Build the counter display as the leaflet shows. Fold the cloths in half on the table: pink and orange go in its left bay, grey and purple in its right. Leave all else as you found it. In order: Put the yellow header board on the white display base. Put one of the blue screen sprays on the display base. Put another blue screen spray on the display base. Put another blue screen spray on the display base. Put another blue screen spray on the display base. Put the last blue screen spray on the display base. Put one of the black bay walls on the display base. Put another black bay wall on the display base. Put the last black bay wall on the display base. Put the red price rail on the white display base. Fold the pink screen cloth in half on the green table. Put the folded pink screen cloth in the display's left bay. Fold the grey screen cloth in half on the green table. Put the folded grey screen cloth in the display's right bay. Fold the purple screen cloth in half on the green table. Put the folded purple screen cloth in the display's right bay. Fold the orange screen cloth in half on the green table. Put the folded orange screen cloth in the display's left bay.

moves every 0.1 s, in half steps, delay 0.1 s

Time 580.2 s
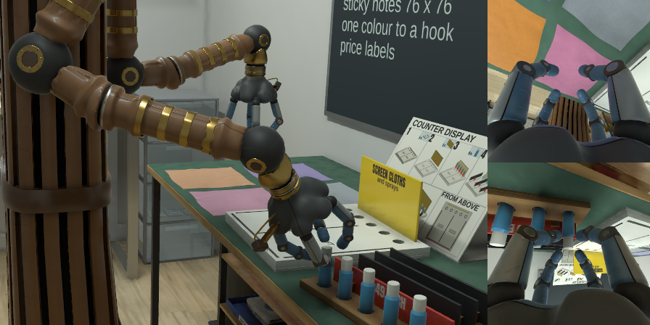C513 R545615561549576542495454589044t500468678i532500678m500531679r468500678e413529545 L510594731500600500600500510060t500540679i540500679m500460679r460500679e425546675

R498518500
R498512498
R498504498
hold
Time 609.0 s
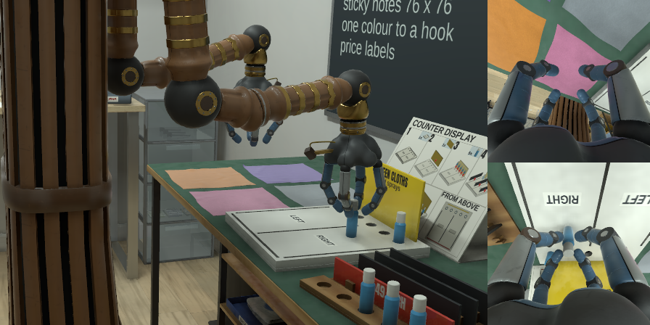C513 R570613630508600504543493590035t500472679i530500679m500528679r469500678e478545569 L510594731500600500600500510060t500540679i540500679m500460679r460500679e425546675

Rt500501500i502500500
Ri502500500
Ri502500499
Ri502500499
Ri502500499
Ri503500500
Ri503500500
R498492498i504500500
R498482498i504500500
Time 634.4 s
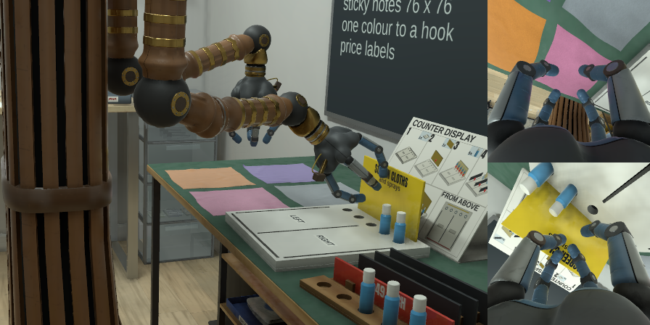C513 R585605654576564512484500599010t500480679i545500679m500510679r468500679e464546567 L510594731500600500600500510060t500540679i540500679m500460679r460500679e425546675

R498516498
R498510498
hold
hold
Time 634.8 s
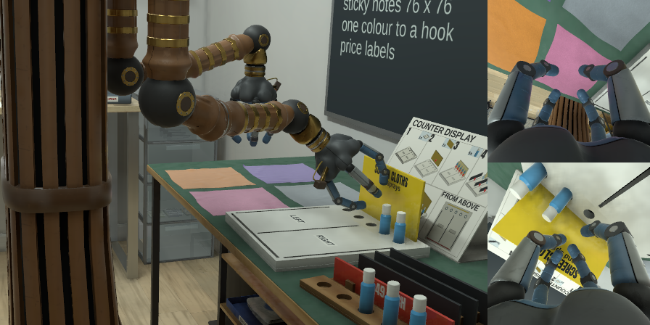C513 R585609655576564512484500599010t500480679i545500679m500510679r468500679e466546568 L510594731500600500600500510060t500540679i540500679m500460679r460500679e425546675

R498498498
hold
hold
R498498498
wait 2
R498498496
hold
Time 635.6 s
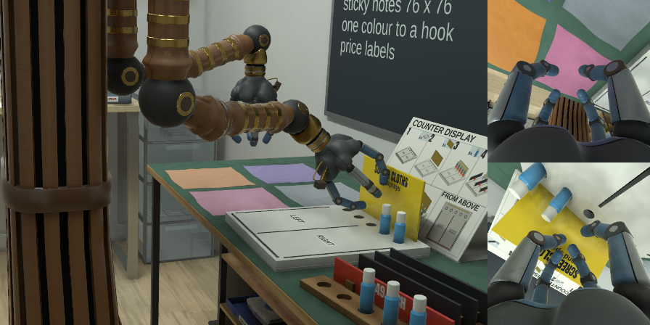C513 R585609655576564513484500599010t500480679i545500679m500510679r468500679e465546568 L510594731500600500600500510060t500540679i540500679m500460679r460500679e425546675

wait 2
Rt500497499m500502500
hold
Rm500502500
Rt500495501m500502500
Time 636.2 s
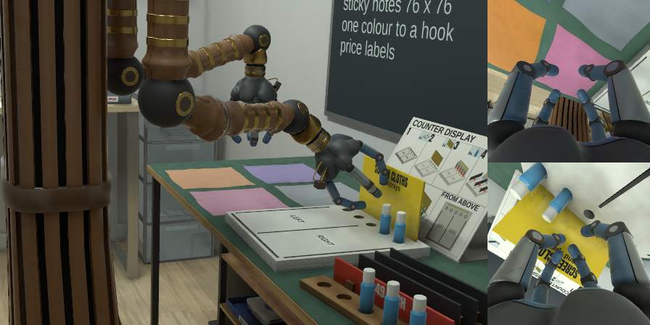C513 R585609655576564513484500599013t500478678i545500679m500511679r468500679e465546568 L510594731500600500600500510060t500540679i540500679m500460679r460500679e425546675

Rm500502500
Rm500502500
Rm500502500
Rm500502500
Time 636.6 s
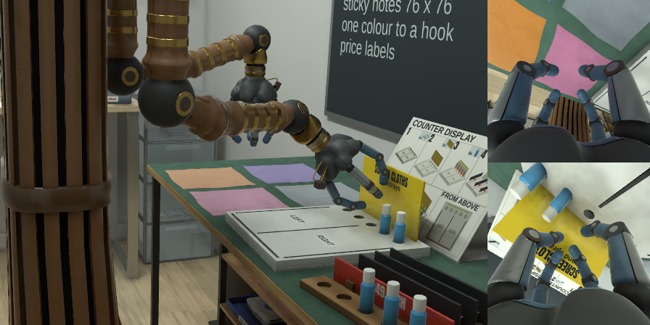C513 R585609655576564512484500599021t500473679i545500679m500513679r468500679e465546568 L510594731500600500600500510060t500540679i540500679m500460679r460500679e425546675

Rm500502500
Rm500502500
Rm500502500
Rm500502500
Rm500505500
R494492496m500505500
R486484493m500505500
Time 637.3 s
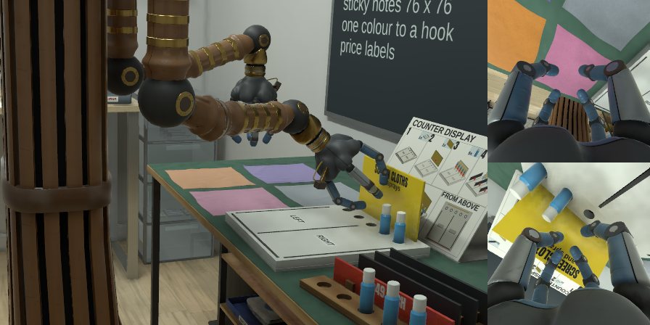C513 R585609655576564513484500599024t500473679i545500679m500517678r468500679e465546568 L510594731500600500600500510060t500540679i540500679m500460679r460500679e425546675

R477476490m500505500
R471468488m500505500
R465462481m500506500
R464456475
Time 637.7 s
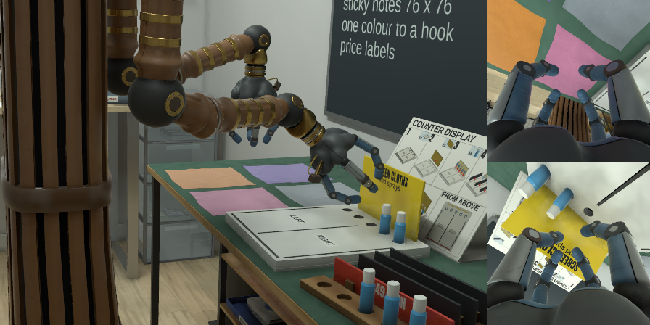C513 R581604653575564513484500599030t500473679i545500679m500523678r468500679e459545566 L510594731500600500600500510060t500540679i540500679m500460679r460500679e425546675

R465462461
R472474442m500501501
R482486424
R488494415e433484481
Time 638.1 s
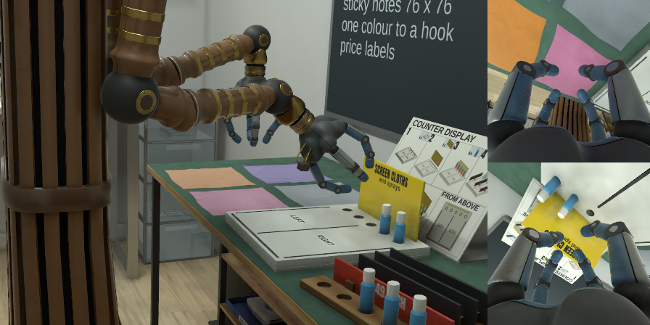C513 R573596645575564513484500599035t500473679i545500679m500527679r468500679e447544562 L510594731500600500600500510060t500540679i540500679m500460679r460500679e425546675

R491498409
R491500409
R491500409
R491498409
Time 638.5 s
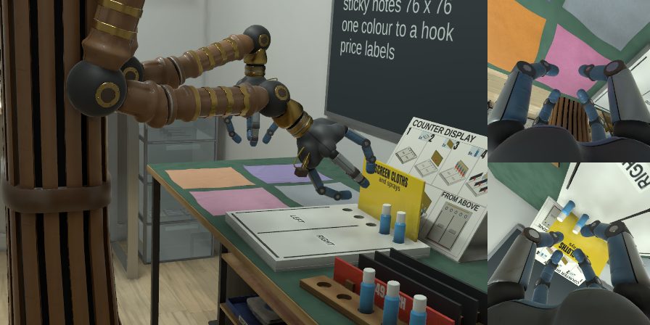C513 R571596626575564513483499599035t500473679i545500679m500528679r468500679e433540557 L510594731500600500600500510060t500540679i540500679m500460679r460500679e425546675

R491498409
R491498411
R491498411
R491498411
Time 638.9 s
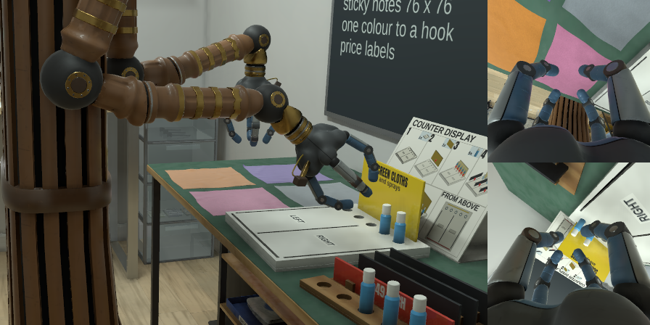C513 R569595606575564513483500599035t500473679i545500679m500528679r468500679e424535549 L510594731500600500600500510060t500540679i540500679m500460679r460500679e425546675

R491500409
R491500409
R491498411
R491498411
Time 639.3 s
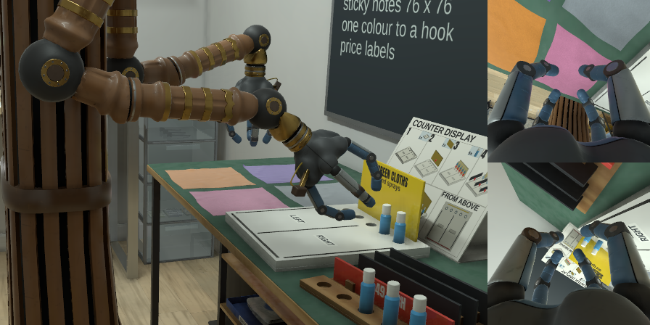C513 R567595586576564513483500599035t500473679i545500679m500528679r468500679e418531539 L510594731500600500600500510060t500540679i540500679m500460679r460500679e425546675

R491498411e484476453
R491498411e486474453
R491498413
R489498413
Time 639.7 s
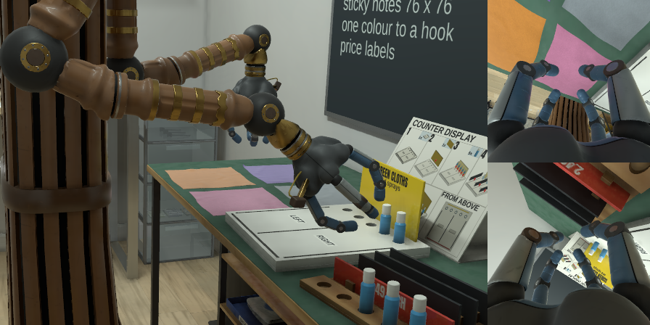C513 R565595566576564513484500599035t500473679i545500679m500528679r468500679e415525527 L510594731500600500600500510060t500540679i540500679m500460679r460500679e425546675

R489500411
R491500411
R490502415
R490508423
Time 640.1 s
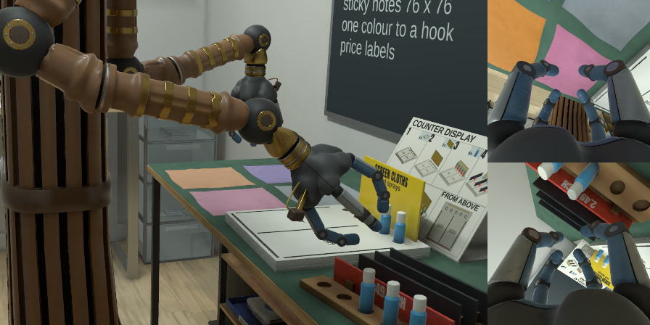C513 R562595546576564513484500599035t500473679i545500679m500528679r468500679e413517513 L510594731500600500600500510060t500540679i540500679m500460679r460500679e425546675

R492524447
R496538474
R497544490
R498542500
